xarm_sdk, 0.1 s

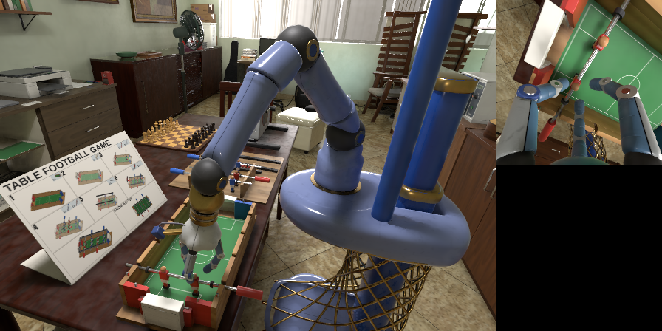R 366 412 101, 15 7 -99, 6 -100 -6, 37, tips 0 -27 147, 22 14 147, -23 14 147. Base. Camera 131 840 620, 23 -86 -45, -96 -27 3
arm.set_servo_cartesian([366.3, 411.8, 100.5, -176.5, -8.9, 2.8])
arm.set_gripper_position(222)
arm.move_thumb(0.0, -27.0, 146.8)
arm.move_index(22.3, 13.7, 146.5)
arm.move_middle(-22.9, 13.7, 146.6)
base.move(0.0, 0.0, 0.0)

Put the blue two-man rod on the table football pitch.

arm.set_servo_cartesian([372.1, 392.1, 146.9, -176.7, -9.1, 2.9])
arm.set_gripper_position(224)
arm.move_thumb(0.0, -27.2, 146.7)
arm.move_index(22.4, 13.8, 146.7)
arm.move_middle(-22.5, 13.5, 146.2)
